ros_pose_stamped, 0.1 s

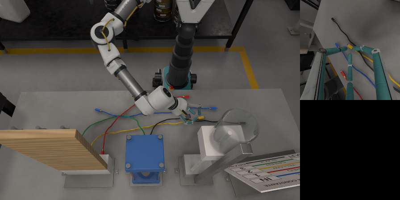R 544 25 840, -11 66 -75, 12 -74 -67, 20, tips 0 -17 200, 14 8 200, -14 8 200. Base. Camera 980 -196 1738, -50 -2 -87, -4 100 0
pose: {position: {x: 0.5439, y: 0.0252, z: 0.8400}, orientation: {x: -0.931, y: -0.077, z: 0.031, w: 0.356}}
gripper: {position: 0.0200}
thumb: {thumb_x: 0.0000, thumb_y: -0.0166, thumb_z: 0.1996}
index: {index_x: 0.0141, index_y: 0.0082, index_z: 0.1997}
middle: {middle_x: -0.0143, middle_y: 0.0079, middle_z: 0.1999}
base: {forward: 0.0000, left: 0.0000, turn_left: 0.000}

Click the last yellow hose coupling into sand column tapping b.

pose: {position: {x: 0.5367, y: 0.0369, z: 0.8234}, orientation: {x: -0.926, y: -0.112, z: 0.044, w: 0.357}}
gripper: {position: 0.0197}
thumb: {thumb_x: 0.0000, thumb_y: -0.0166, thumb_z: 0.1995}
index: {index_x: 0.0140, index_y: 0.0084, index_z: 0.1993}
middle: {middle_x: -0.0142, middle_y: 0.0078, middle_z: 0.1999}
base: {forward: 0.0001, left: 0.0000, turn_left: 0.000}
